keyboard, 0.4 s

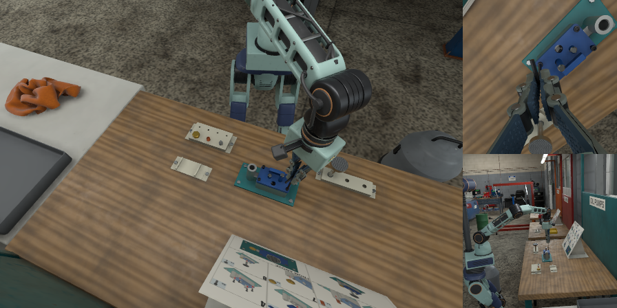R 167 531 257, 0 100 -1, -62 0 78, 4. Base. Camera 681, 1 85 52, 100 -1 0

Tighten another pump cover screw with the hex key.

> d1 w1 e45 x4
